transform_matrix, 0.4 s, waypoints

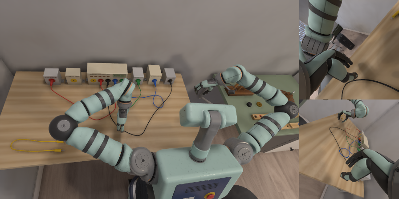R 487 -162 962, 0 0 -100, 24 97 0, 26, tips 13 20 104, 18 59 105, 4 59 105. L 354 286 882, 0 0 -100, 100 -9 0, 26, tips 13 -20 104, 18 -59 105, 3 -59 105. Base. Camera 2 339 1653, 53 -24 -81, -15 -97 19
right matrix: -0.971 0.238 0.001 0.487 0.238 0.971 0.004 -0.162 0.000 0.004 -1.000 0.962; gripper: 0.026; thumb: 0.013 0.020 0.104; index: 0.018 0.059 0.105; middle: 0.004 0.059 0.105
left matrix: 0.087 0.996 -0.002 0.354 0.996 -0.087 0.003 0.286 0.002 -0.002 -1.000 0.882; gripper: 0.026; thumb: 0.013 -0.020 0.104; index: 0.018 -0.059 0.105; middle: 0.003 -0.059 0.105
base: 0.000 0.000 0.000

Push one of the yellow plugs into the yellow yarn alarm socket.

right matrix: -0.971 0.238 0.001 0.487 0.238 0.971 0.006 -0.164 0.001 0.006 -1.000 0.962; gripper: 0.027; thumb: 0.013 0.019 0.104
left matrix: 0.087 0.996 -0.002 0.354 0.996 -0.087 0.005 0.284 0.005 -0.002 -1.000 0.883; gripper: 0.027; index: 0.018 -0.058 0.105
base: -0.004 0.037 0.000
